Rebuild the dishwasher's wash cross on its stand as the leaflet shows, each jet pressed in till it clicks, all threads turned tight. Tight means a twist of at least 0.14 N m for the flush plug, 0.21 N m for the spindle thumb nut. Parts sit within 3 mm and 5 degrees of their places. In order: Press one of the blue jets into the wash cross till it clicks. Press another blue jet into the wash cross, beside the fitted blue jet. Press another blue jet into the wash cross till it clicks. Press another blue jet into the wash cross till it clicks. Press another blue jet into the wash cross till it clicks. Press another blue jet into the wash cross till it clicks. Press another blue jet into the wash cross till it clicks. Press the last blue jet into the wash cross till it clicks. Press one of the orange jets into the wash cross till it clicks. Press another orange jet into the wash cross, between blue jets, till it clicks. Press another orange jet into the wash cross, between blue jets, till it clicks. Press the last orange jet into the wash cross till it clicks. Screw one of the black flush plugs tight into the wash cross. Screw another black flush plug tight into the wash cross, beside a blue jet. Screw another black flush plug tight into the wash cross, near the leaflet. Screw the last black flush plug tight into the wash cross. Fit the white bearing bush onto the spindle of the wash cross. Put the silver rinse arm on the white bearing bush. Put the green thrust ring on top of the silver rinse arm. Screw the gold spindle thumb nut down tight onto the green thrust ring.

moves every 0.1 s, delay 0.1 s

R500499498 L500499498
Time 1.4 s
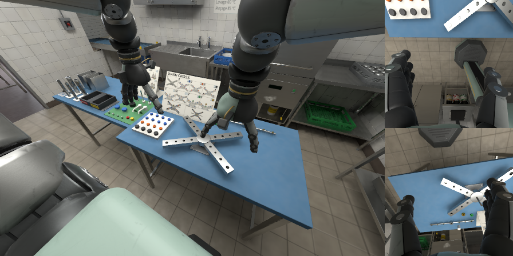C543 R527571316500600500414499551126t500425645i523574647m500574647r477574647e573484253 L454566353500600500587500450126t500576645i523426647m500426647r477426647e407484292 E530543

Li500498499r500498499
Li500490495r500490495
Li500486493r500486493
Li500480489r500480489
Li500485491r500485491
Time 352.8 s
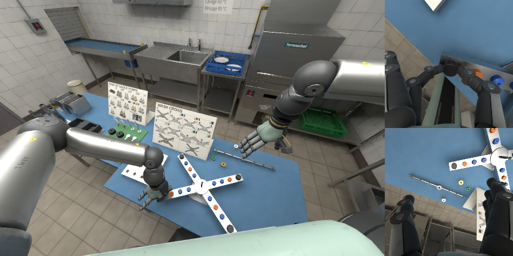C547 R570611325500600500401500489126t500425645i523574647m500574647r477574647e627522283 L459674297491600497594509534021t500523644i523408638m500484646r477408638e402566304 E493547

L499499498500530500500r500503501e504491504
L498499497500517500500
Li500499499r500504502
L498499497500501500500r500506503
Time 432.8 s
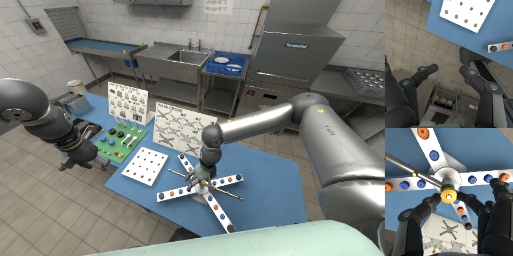C547 R512657310494600498403494477026t500477644i523578645m500521647r477578645e584559324 L410611304491600501599509494038t500529645i523398629m500473646r477398630e365520256 E493547

R501485499t500495500i500503499m500504499r500503499e497479502
R503474500t500491500i500512493m500509499r500513493e501469502
R509464506t500493500i500514492m500508500r500517491e511470496
R517459512i500514492m500505501r500516490e521463491
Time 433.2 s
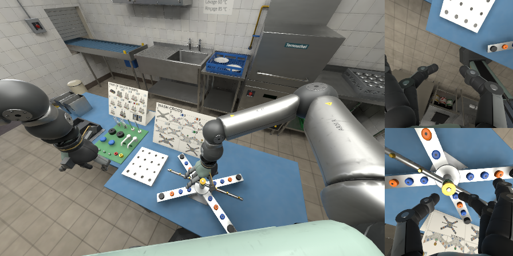C547 R513649311494600498403494477037t500472644i523585641m500526646r477585641e584553325 L410612304491600501599509494038t500529645i523398629m500473646r477398630e365521257 E493547

R524460518i500511493r500512491e526459486
R527465521i500509493r500505496e528469483
R524473518i500506494r500508493e523482485
R517480513t500500501i500505496r500506494e515485489
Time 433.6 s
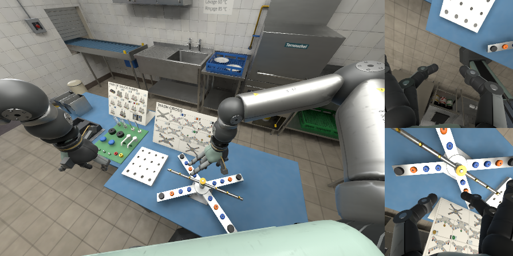C547 R524631320493600498403493477042t500470644i523600632m500530647r477599632e597535317 L410611304491600501599509494038t500529645i523398629m500473646r477398630e365520257 E493547

R509490506r500503497e506488494
R503497501r500502498
Rr500502498
hold
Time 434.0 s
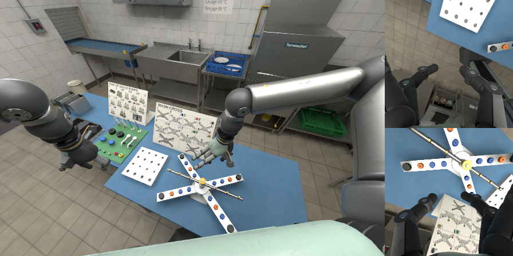C547 R526628322494600498403493477042t500469645i523603629m500530647r477600632e599532315 L410611304491600501599509494038t500529645i523398629m500473646r477398630e365520257 E493547

Rr500504496
Rr500504496
Rr500503498
hold
Rr500503497
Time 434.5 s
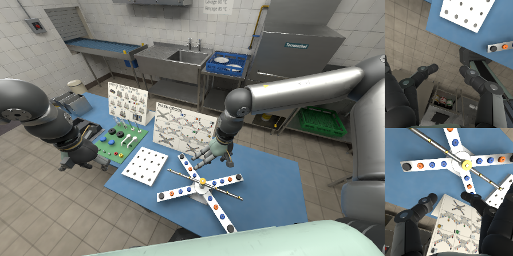C547 R526629322494600498403493477042t500470645i523602629m500530647r477601631e599532316 L410611304491600501599509494038t500529645i523398629m500473646r477398630e365520257 E493547

hold
Rr500501499
hold
hold
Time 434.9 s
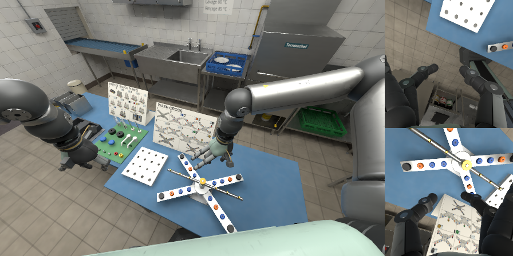C547 R526629322494600498403494477042t500470645i523602629m500530647r477602629e599532316 L410611304491600501599509494038t500529645i523398629m500473646r477398630e365520257 E493547

hold
hold
hold
hold
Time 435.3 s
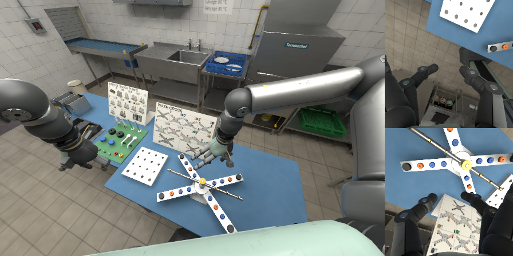C547 R526629322494600498403494477042t500470645i523602629m500530647r477603629e599532316 L410611304491600501599509494038t500529645i523398629m500473646r477398630e365520257 E493547

done
